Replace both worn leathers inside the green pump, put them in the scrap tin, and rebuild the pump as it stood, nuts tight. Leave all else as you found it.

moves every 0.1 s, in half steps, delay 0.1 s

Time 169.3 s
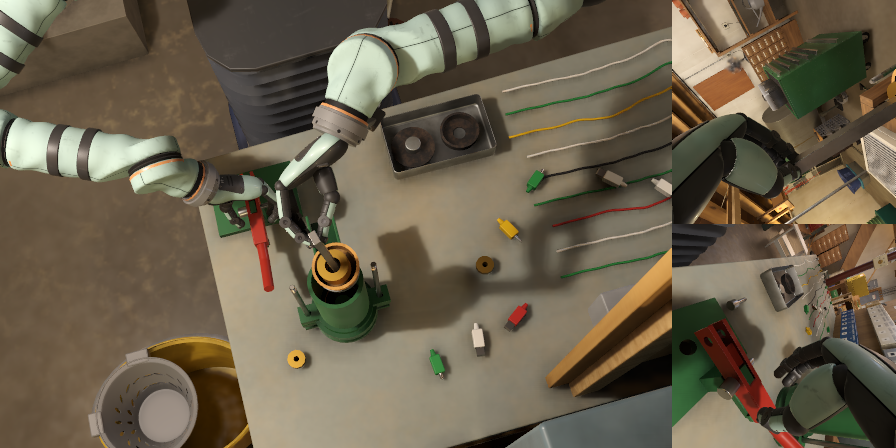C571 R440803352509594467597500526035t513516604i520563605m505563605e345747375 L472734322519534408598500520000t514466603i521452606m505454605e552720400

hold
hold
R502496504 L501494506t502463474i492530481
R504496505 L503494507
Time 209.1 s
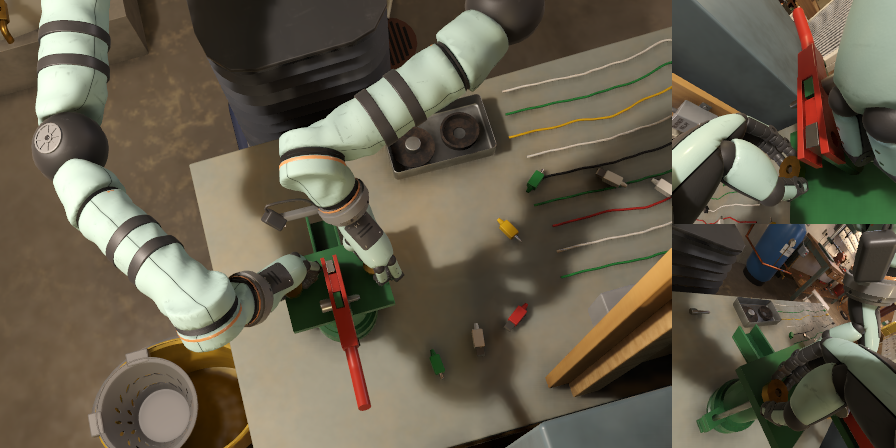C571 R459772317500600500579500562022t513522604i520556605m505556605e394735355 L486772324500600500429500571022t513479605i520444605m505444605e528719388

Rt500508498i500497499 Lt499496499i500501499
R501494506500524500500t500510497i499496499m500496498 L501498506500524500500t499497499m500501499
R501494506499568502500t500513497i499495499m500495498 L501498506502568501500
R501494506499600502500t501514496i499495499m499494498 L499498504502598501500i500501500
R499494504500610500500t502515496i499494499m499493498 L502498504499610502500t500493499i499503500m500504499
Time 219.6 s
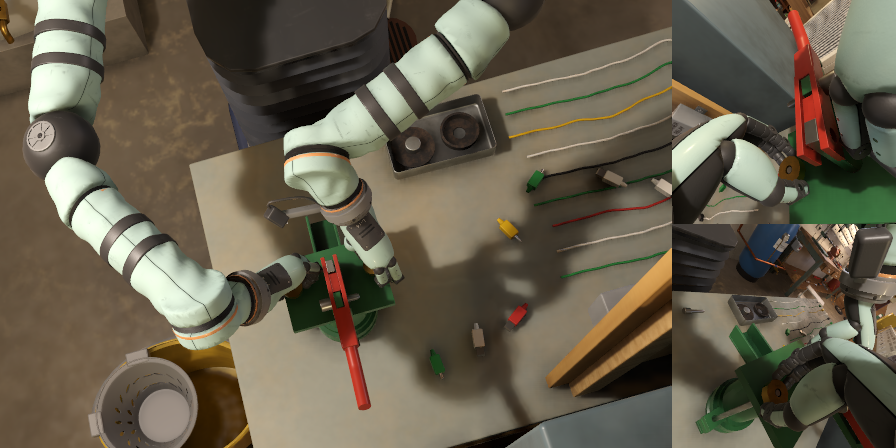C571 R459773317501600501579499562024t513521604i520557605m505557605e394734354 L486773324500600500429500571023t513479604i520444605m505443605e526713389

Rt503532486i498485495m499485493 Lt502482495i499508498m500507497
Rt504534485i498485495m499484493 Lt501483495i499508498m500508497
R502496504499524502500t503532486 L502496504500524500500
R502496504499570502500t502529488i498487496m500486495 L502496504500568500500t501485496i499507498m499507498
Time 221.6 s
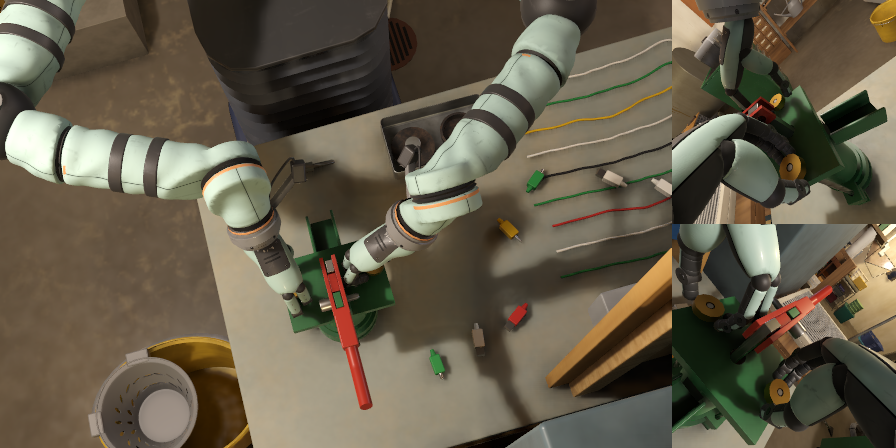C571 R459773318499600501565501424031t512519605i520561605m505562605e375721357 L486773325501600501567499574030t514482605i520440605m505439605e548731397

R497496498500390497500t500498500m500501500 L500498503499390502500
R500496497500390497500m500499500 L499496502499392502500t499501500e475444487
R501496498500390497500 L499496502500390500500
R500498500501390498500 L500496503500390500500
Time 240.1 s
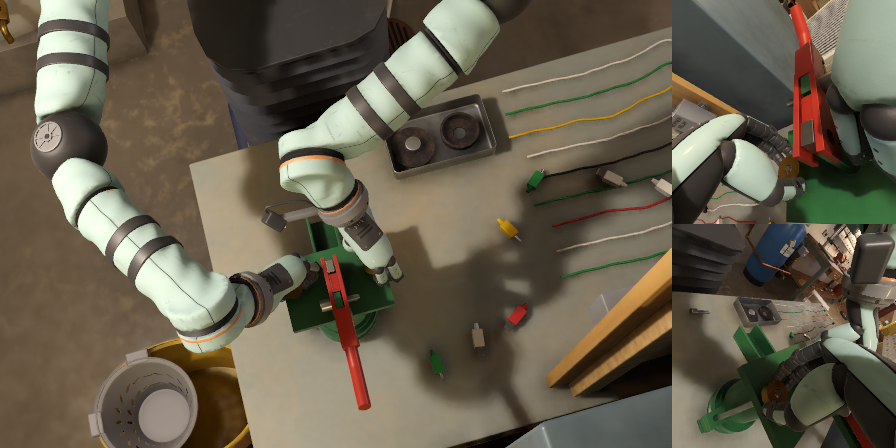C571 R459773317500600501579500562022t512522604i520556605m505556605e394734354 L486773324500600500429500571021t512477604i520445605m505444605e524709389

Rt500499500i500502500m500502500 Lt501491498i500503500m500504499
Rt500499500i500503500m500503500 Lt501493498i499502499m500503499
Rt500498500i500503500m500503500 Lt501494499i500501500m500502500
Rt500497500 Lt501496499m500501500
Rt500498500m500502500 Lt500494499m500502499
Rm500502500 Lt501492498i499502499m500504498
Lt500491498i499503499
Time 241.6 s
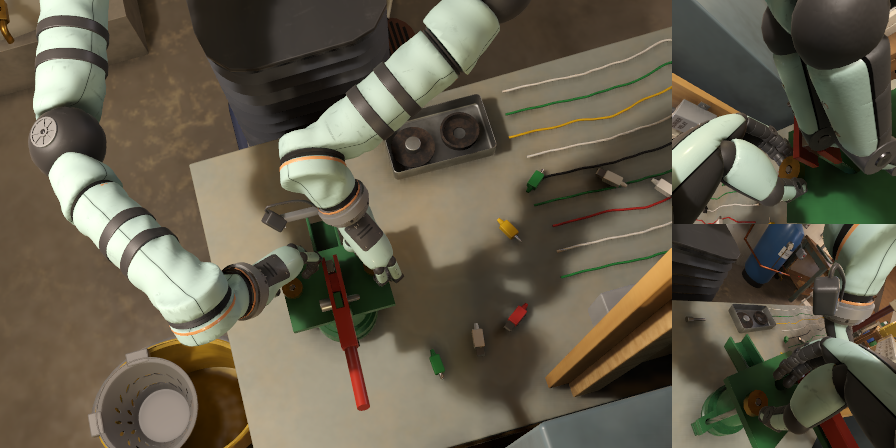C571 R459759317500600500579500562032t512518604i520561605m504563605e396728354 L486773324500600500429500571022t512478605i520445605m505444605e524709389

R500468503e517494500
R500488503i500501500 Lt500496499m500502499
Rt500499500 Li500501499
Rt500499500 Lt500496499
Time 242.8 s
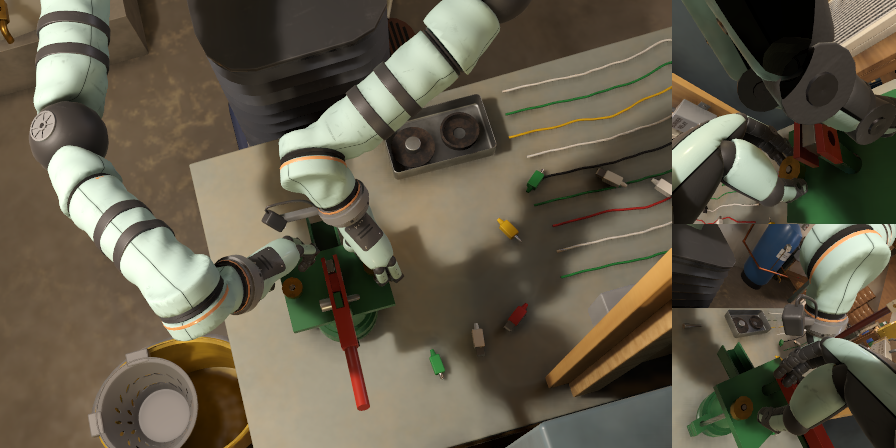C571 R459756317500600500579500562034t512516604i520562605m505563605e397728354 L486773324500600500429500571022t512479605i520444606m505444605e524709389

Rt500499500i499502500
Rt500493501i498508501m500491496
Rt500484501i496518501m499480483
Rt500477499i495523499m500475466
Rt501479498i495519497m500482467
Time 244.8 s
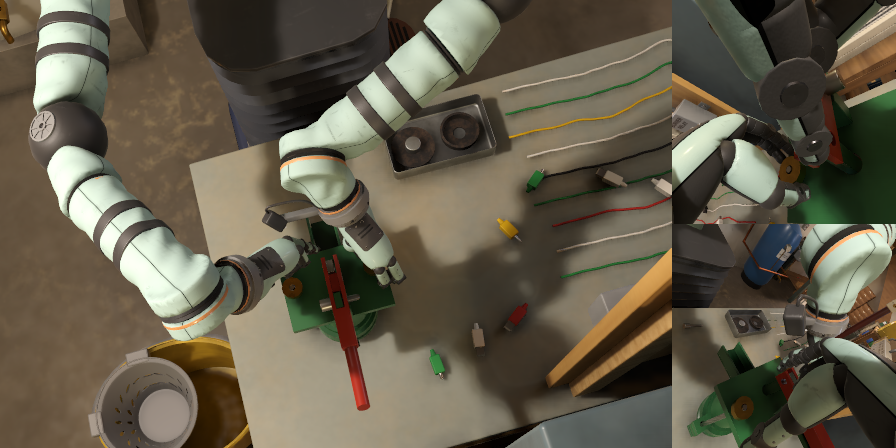C571 R459756317500600500579500562061t513489603i513589604m505537563e397728354 L486773324500600500429500571034t512484605i520438606m506438606e524709389

Lt501500500
hold
Rt500505501i500495501 L500486503
Rt500511501i500489501 L500464503
R496504512t500511501i500489501 L500436503
R490518528t500513500i500488500 L501410506
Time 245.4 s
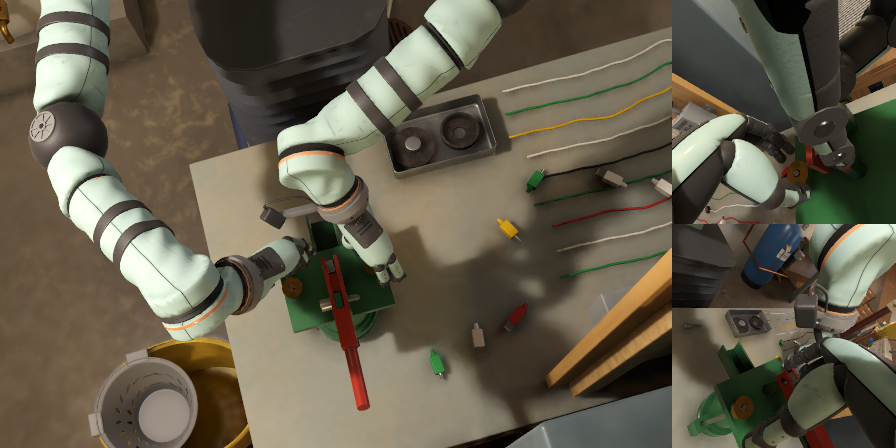C571 R458757319500600500579500562046t513499604i513578605m505537563e396728354 L486764324500600500429500571034t513484605i520438606m506438606e524705390

R478536548t500512500i500487500 L499390504
R463554567t500512500i500487500 L499380504
R458562578t500513500i500488500 L500380503
R464562580t500506500i500495500m500500499 L499384502
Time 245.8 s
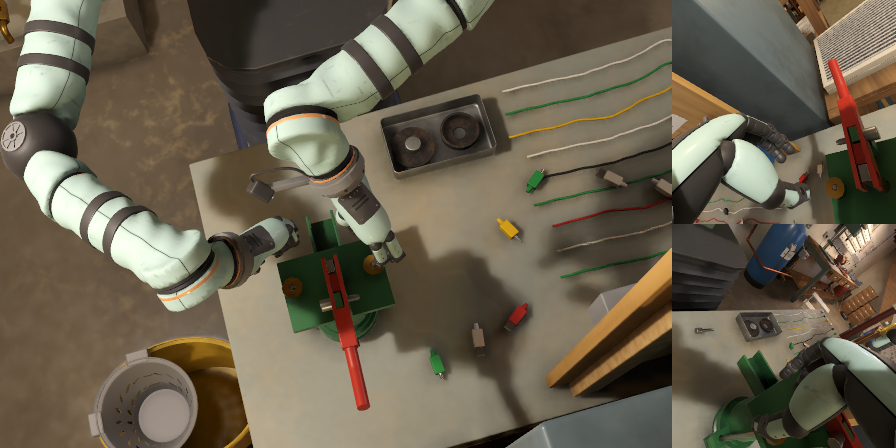C571 R451769333500600499579500561024t513513605i513563605m505537563e379739357 L486738324500600500429500571034t513484605i520437606m506438606e523693395

R481554575502512501500t501522496i502480496m500500498 L500404503
R503546566502528501500t500499500i500498500m500499500 L502430504
R520540555503542500500t499500500i499500500m500500501 L503456502
R527536546503554500500t499495501m500500501 L503480502
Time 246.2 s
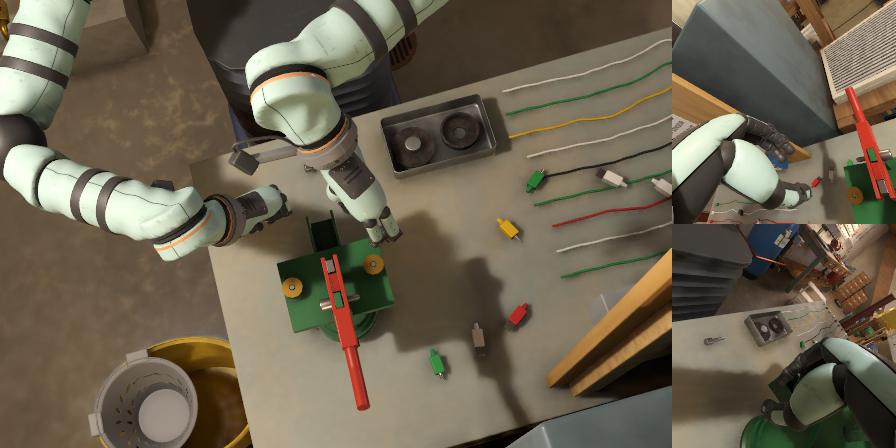C571 R452780346499600500591501540017t513518604i513558605m505536562e368748362 L486725324500600500429500571034t513484605i520437606m506438606e520687397

R527532541500558500500
R524530542500558500500
R521532539501560498500
R518532540500560497500e494530513
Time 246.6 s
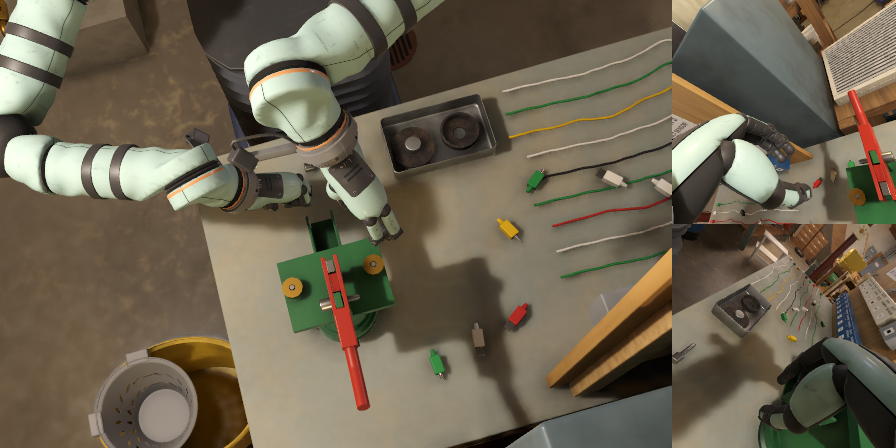C571 R456787353499600501600501502017t513519604i513560605m505537562e363752365 L486725324500600500429500571034t513484605i520437606m506438606e520687397

R516532540498558499500e502534511
R511532540500558500500e510534510
R510532539500560500500e516538509
R506532541500560500500e525544510
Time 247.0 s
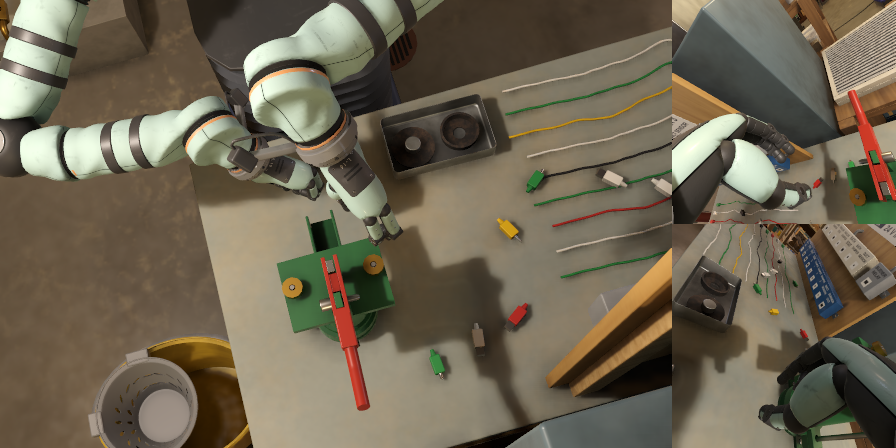C571 R459795362500600501589501453017t513519604i513560605m505537562e365759367 L486725324500600500429500571034t513484605i520437606m506438606e520687397

R502534543500560500500
R501534544499558502500
R497534547499558502500
R493536549499560502500
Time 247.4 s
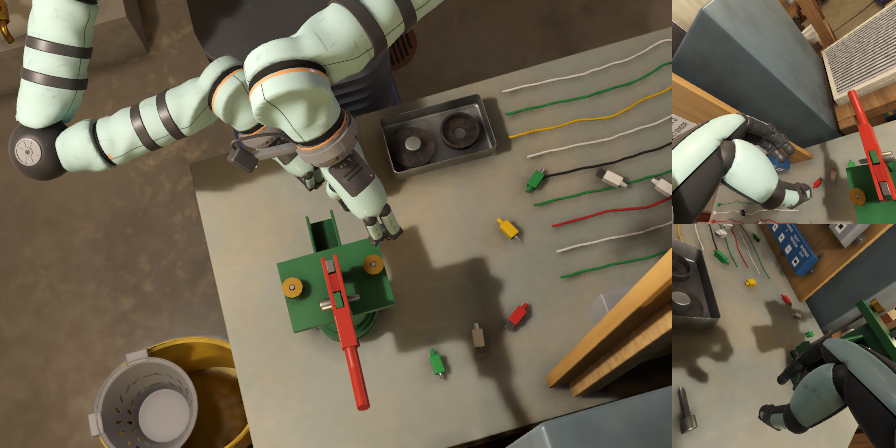C571 R458803371500600501560500420017t512519604i513560605m505537562e372771370 L486725324500600500429500571034t513484605i520437606m506438606e519687397

R492540550499558502500
R492544550499554502500
R494546543499544502500
R496544529499528502500
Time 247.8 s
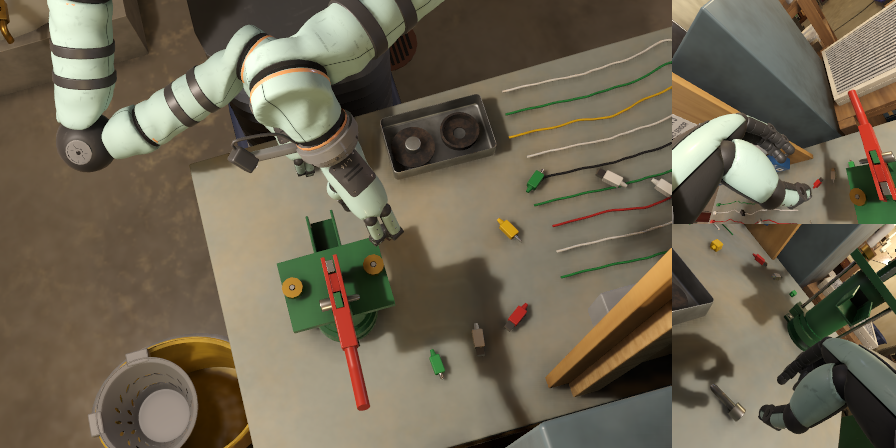C571 R457812380501600500529500404017t512519604i513560605m505537562e381787382 L486725325500600500429500571034t513484605i520437606m506438606e519687397

R498532516500514503500
R499514509
R500502503500500500500
hold
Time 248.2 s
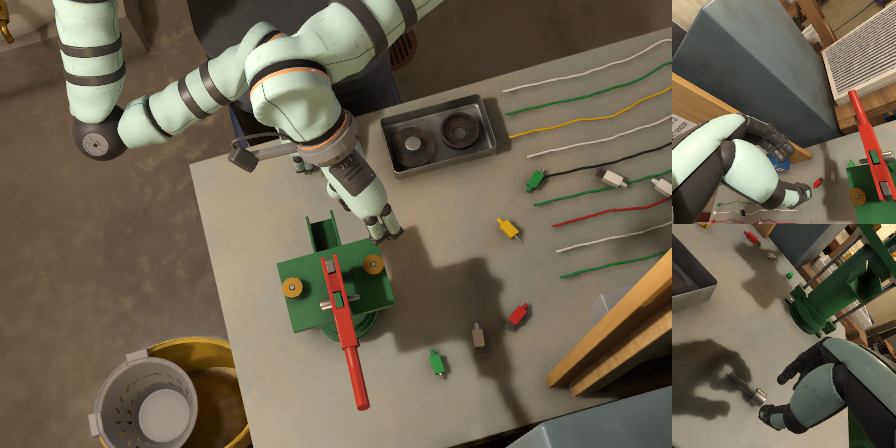C571 R457816382500600500523500403017t512519604i513560605m505537562e381790385 L486725324500600500429500571034t513484605i520438606m506438606e519687397

hold
hold
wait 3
R500512500500498500500
R501526498498494499500t500503500i500498500 L499496504
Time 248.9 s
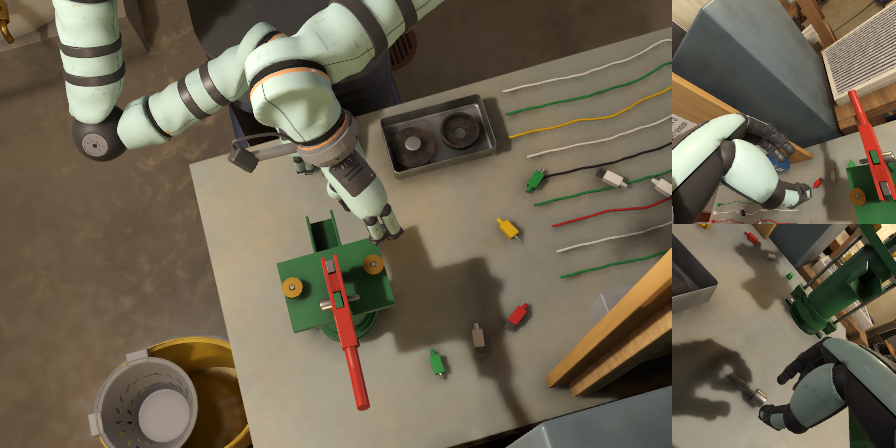C571 R457818382500600500524500403017t512519604i513560605m505537562e381789385 L486725325500600500429500571034t513484605i520437606m506438606e519687397

R501530498t500505500i500496500
R502526501e496490488
R500514503t500504500i500496500e500492490
R499504502t500504500i500496500
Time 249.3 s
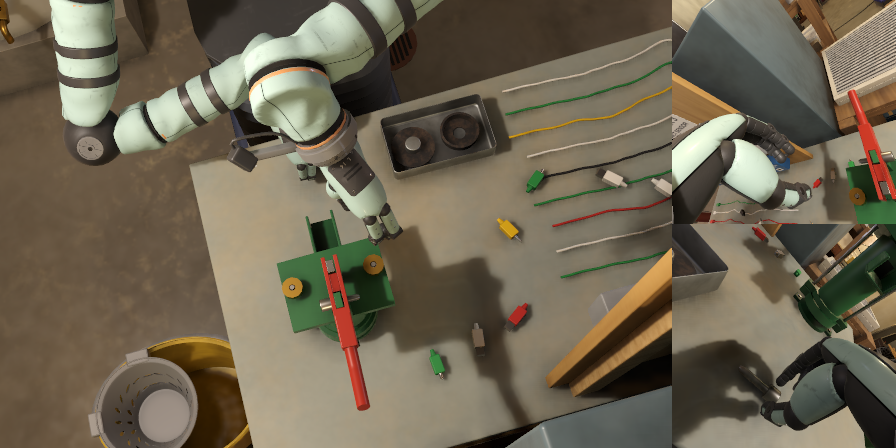C571 R457823381500600500526500403011t513523604i513556605m505537562e380787382 L486725325500600500429500571034t513484605i520437606m506438606e519687397

Ri500496500
R500498503t500503500i500496500 L500498503
Rt500503500i500496500
Rt500504500i500496500
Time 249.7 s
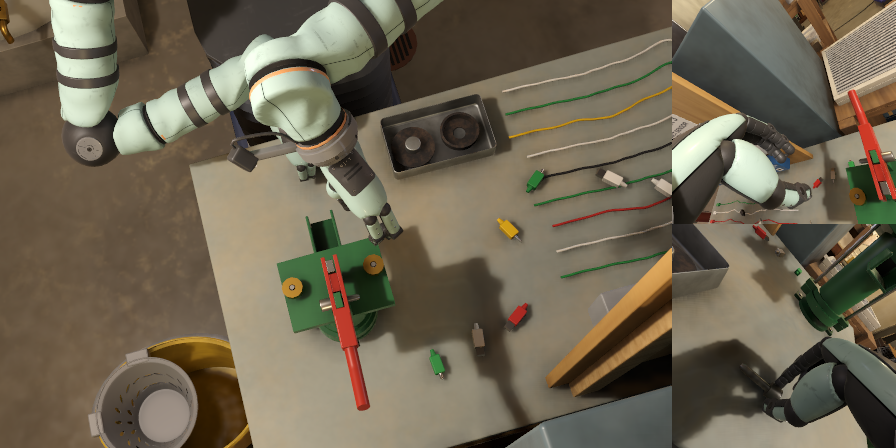C571 R457824381500600500526500403006t513526604i513552605m505537562e380787382 L486725325500600500429500571034t513484605i520437606m506438606e519687397

Rt500502499i500497499
Rt501507498i501493498m500500498
Rt501512496i502488495m500500497
hold
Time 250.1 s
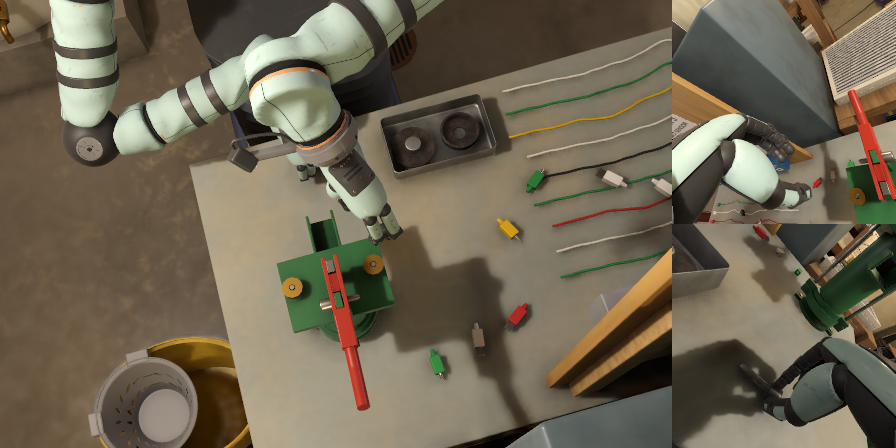C571 R457824381500600500526500403004t513527604i513550605m505537560e380787382 L486725325500600500429500571034t513484605i520437606m506438606e519687397

Rt501513496i502487496m500500497
Ri502488496m500500497
hold
Rm500500497
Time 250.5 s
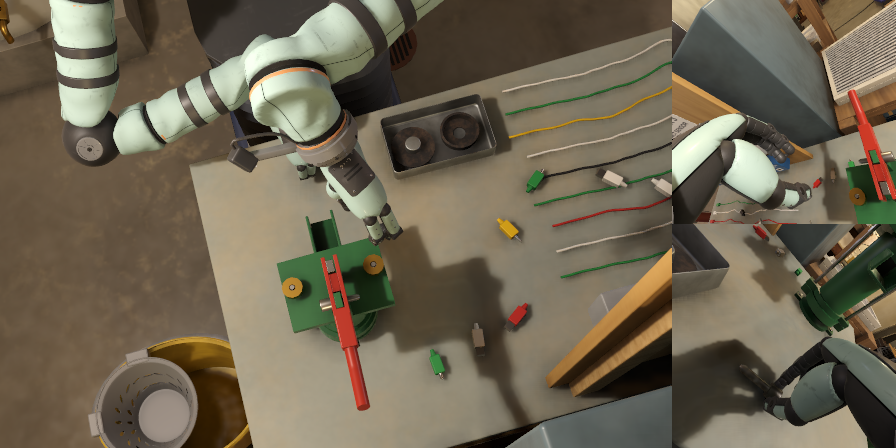C571 R457824381500600500526500403004t513527604i513550605m505537557e380787382 L486725325500600500429500571034t513484605i520438606m506438606e519687397

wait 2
R500478503m500500498
R500454500
R497434490e508500499
R496418478m500501498e509494491
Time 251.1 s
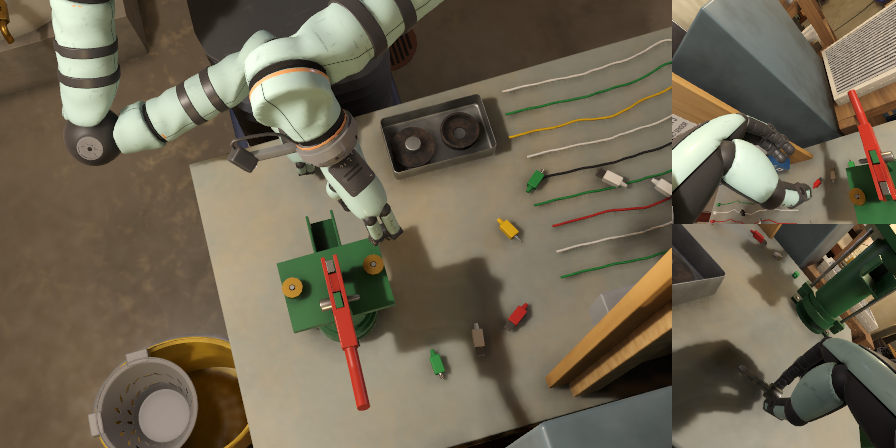C571 R457815380501600500526500403004t512527604i513550605m505537554e380788383 L486725325500600500429500571034t513484605i520438606m506438606e519687397

R492406455500502497500e505482479
R489398436501502496500e498466464
R485402424501502496500
R484408415501502496500
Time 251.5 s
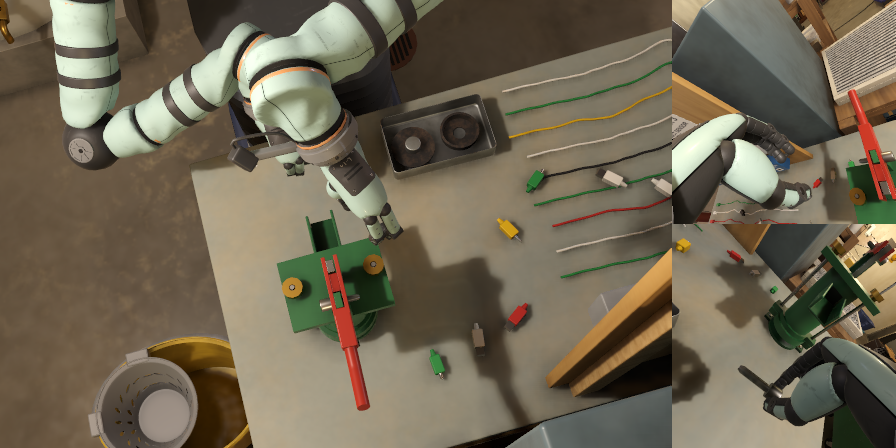C571 R455797369503600501525500403004t512527604i513550605m505538553e380781376 L486725325500600500429500571034t513484605i520438606m506438606e519687397

R483414410501502496500
R482418407499500494500
R483424402500500493500
R486428398500502493500e501472481
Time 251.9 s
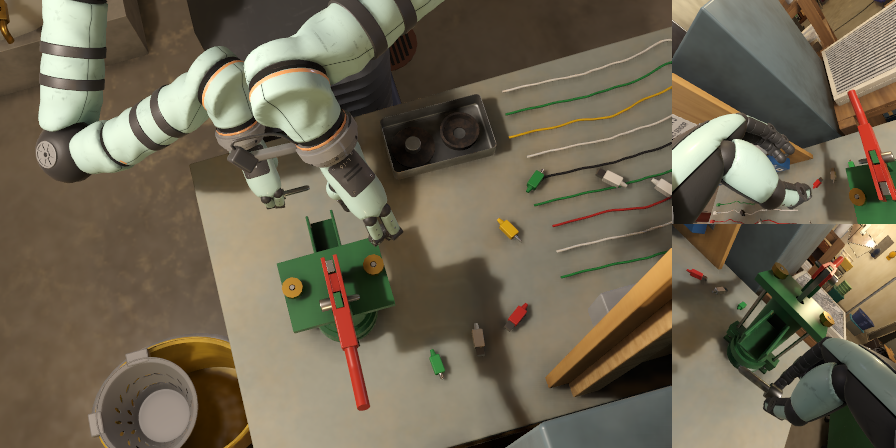C571 R451779349507600502525500403004t512527604i513550605m505538553e376769368 L486725325500600500429500571034t513484605i520438606m506438606e519687397

R490432395499502494500e515476482
R498440396499502494500e525476481
R511454408e535478481
R525470430498502496500e544482482
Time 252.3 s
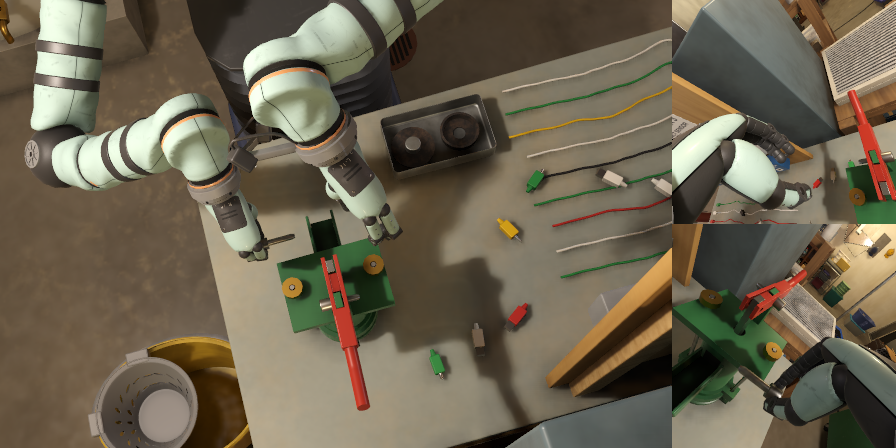C571 R449766325512599503524501403004t512527604i513550605m505538553e381763364 L486725324500600500429500571034t513484605i520438606m506438606e519687398

R538482460e545488488
R541490487
R528496502
hold
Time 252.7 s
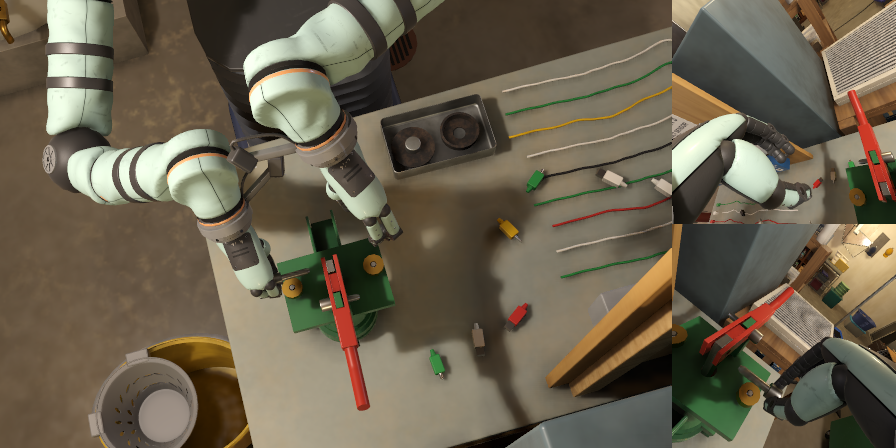C571 R457763317513599503523500403004t512527604i513550605m505538553e388761361 L486725324500600500429500571034t513484605i520437606m506438606e519687398

R502498504t503513496
hold
hold
R502498504500504497500
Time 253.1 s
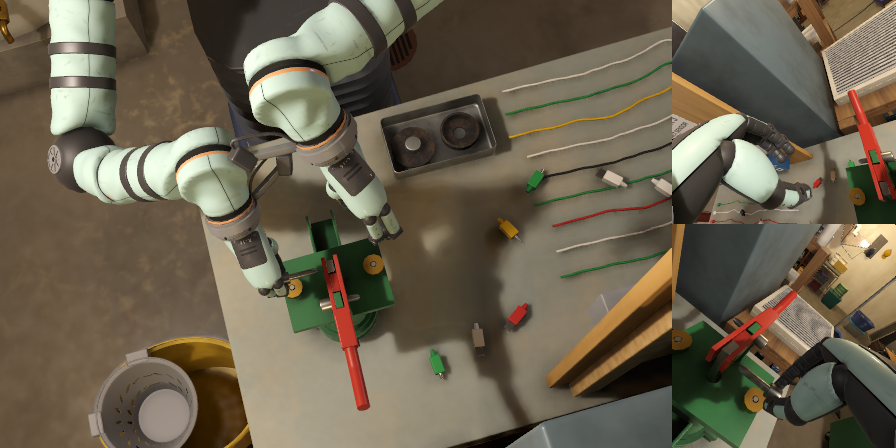C571 R457763317513599502523499403004t514527604i513550605m505538553e388761362 L486725325500600500429500571034t513484605i520438606m506438606e519687398

R507500505501508496500
R513498506501506496500
R517496507
R517496507500500500500
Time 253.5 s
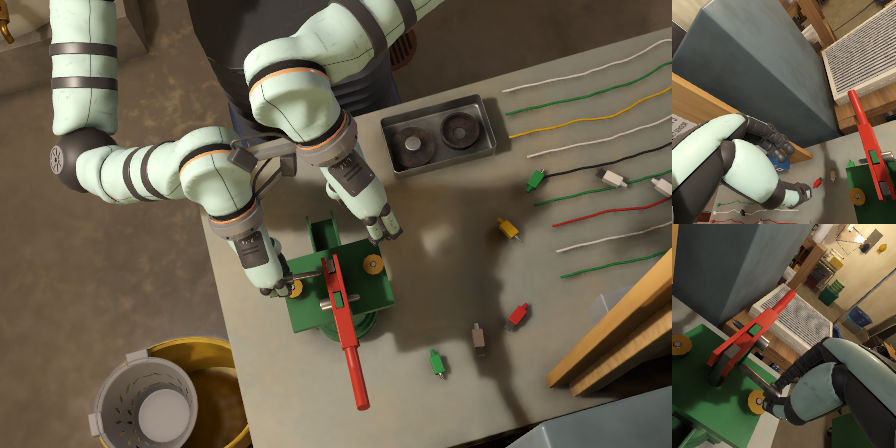C571 R459763318516599502519499402004t514527604i513550605m505538553e390761362 L486725325500600500429500571034t513484605i520438606m506438606e519687398

R517498507
R514498508
hold
Rt500506498
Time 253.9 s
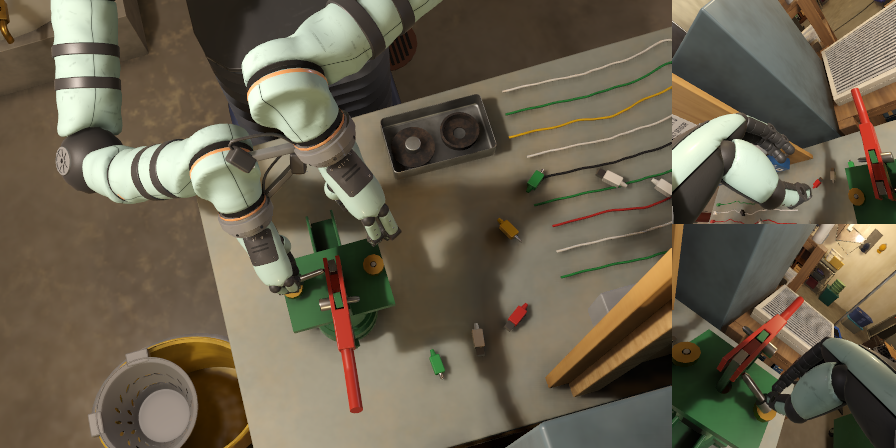C571 R462763318516599502519499402000t514535602i514543603m505538553e392761361 L486725325500600500429500571034t513484605i520438606m506438606e519687398

Rt498495502i499506503m500498510
Rt498498502i499503503
Rt499499502m500499508
R499496502t500502501i501496500
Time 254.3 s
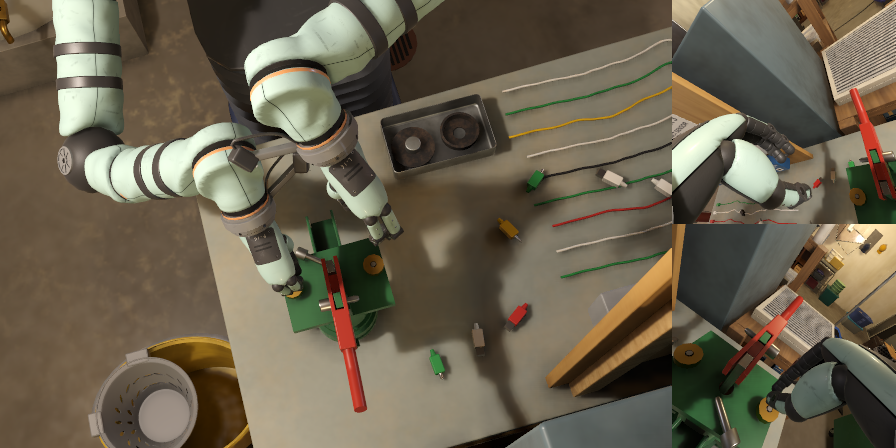C571 R462763319516599502519499402000t513532604i513547606m505536561e392761361 L486725325500600500429500571034t513484605i520437606m506438606e520687398

R499496502t500504500i501495499
Rt500503499
Rt501508497i501492497m500500498
Rm500500497
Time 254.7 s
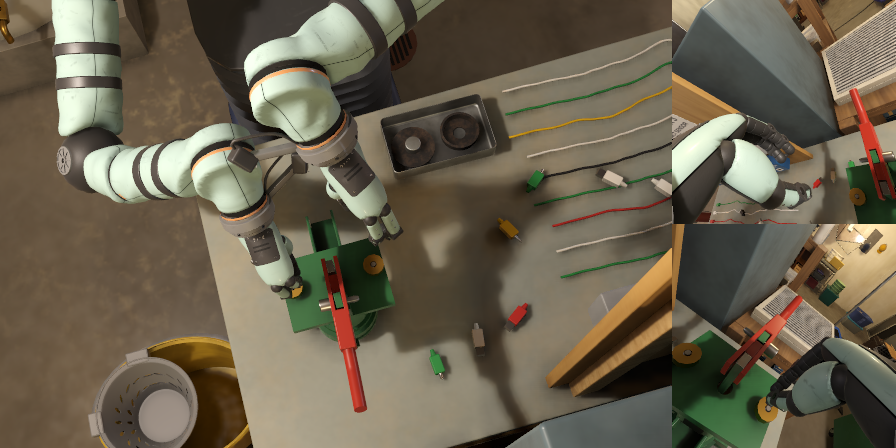C571 R461763318516599502519499402000t513535604i514544605m505536562e391761361 L486725325500600500429500571034t513484605i520437606m506438606e520687398

Rt500503499i500496499
Rm500500497
hold
hold
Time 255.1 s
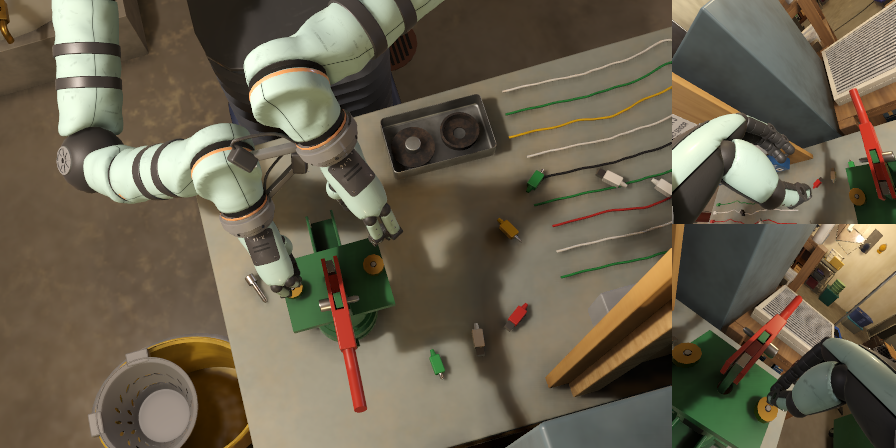C571 R461763318516599502519499402000t513535604i514544606m505536559e391761361 L486725325500600500429500571034t513484605i520437606m506438606e519687398

hold
hold
Ri501497499
hold
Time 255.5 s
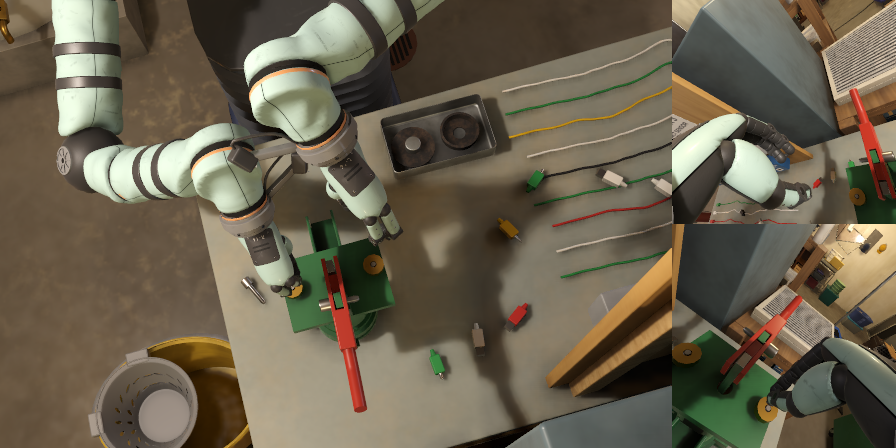C571 R461763318516599502519499402000t513534604i514543605m505536558e391761361 L486725325500600500429500571034t513484605i520437606m506438606e519687398

R489502505500502500500t500501499i500499499
R473514508500504500500t500494500i499506500m500500502
R449524510500514497500t500486500i499514500m500500504
R425530513499530494500t500485500i499516500m500500504
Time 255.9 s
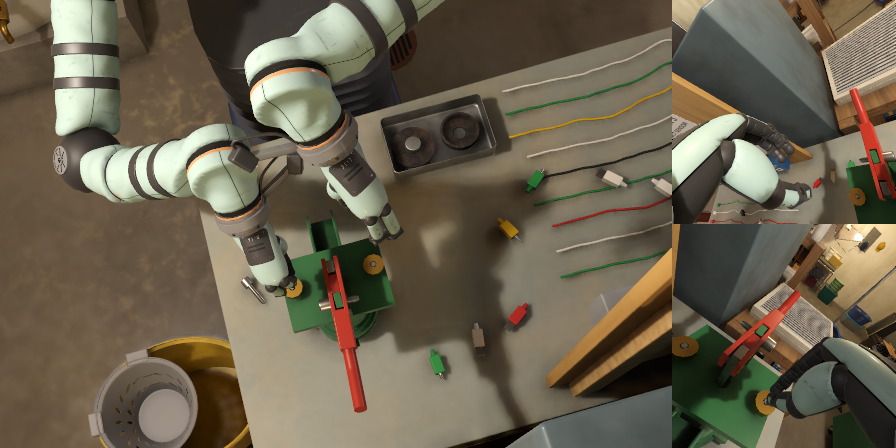C571 R457766319516599502517499401000t512532604i514546605m505536559e386764363 L486725325500600500429500571034t513484605i520438606m506438606e520687398

R410542517499542494500i499513500m500500502
R406554522497550493500t500494500m500500501
R416570529499554492500e446556555
R431586535499554492500i500501500
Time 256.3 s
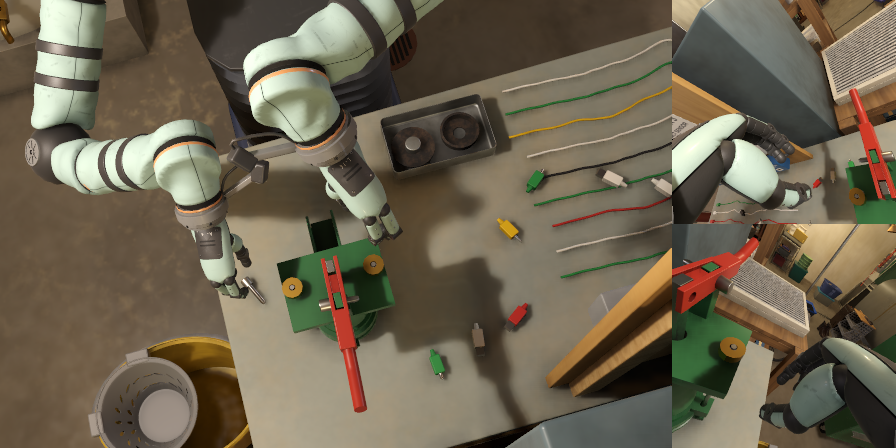C571 R436779323522597493479497402017t512519604i513561605m505536562e371774373 L486725325500600500429500571034t513484605i520437606m506438606e520687398

R454598538500556493500i500499500
R477608540500556493500i500499500
R496608537497552493500
R509600529498544496500
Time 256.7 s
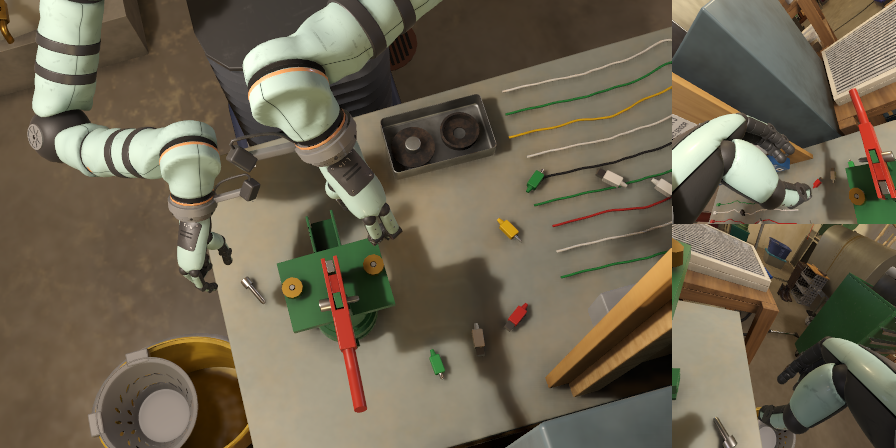C571 R429802331523596482442499419018t512518604i513560605m505536562e370789388 L486725325500600500429500571034t513484605i520437606m506438606e520687397

R513584519500532497500e541548549
R512560511500518497500e531534539
R507536505e515518520
R502514504
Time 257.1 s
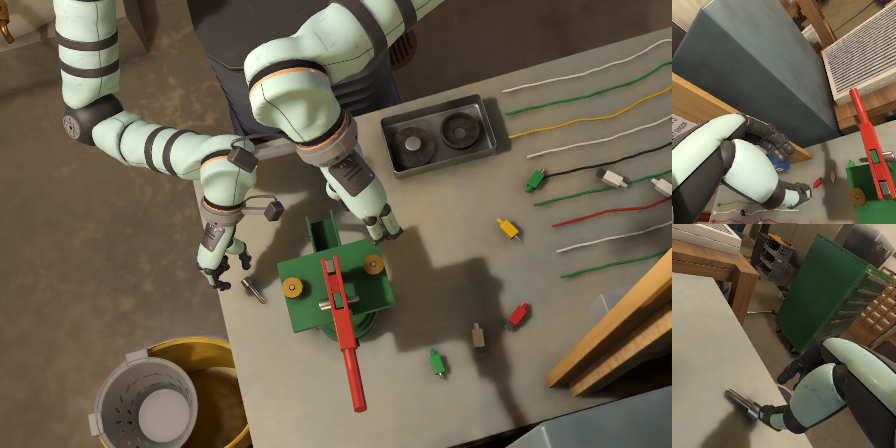C571 R431816333522595479430501429018t512518604i513560605m505536562e377796396 L486725325500600500429500571034t513484605i520437606m506438606e519687397

hold
hold
R502496501
R503502502499506502500
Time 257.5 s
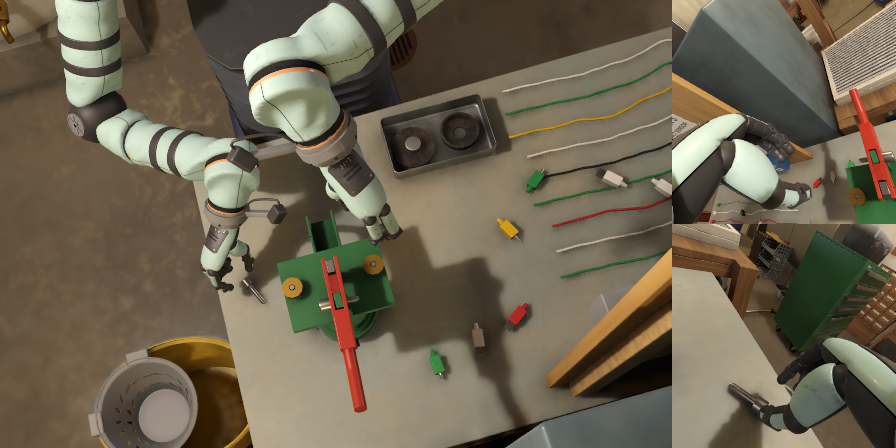C571 R431817333522595478429500429018t512518604i513560605m505536562e377796396 L486725325500600500429500571034t513484605i520437606m506438606e519687397

R507514505497516500500e535518520
R508524506498516499500t500504500i500495500e534518524
R507530505500508500500
R503524502t500504500i500495500
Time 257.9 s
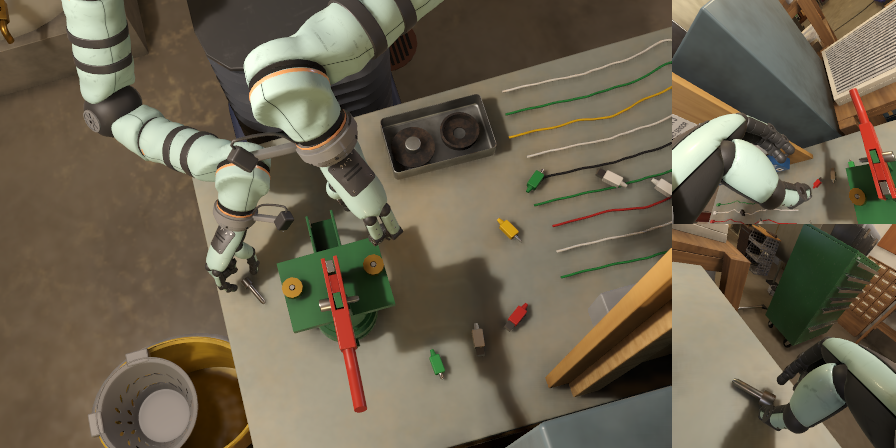C571 R433822333520595476424500436014t513521604i513557605m505536562e382799400 L486725325500600500429500571034t513484605i520438606m506438606e519687397

R500510500t500504500i500495500
R500500500t500504500i500495500
Ri500495500
Rt500504500i501495500
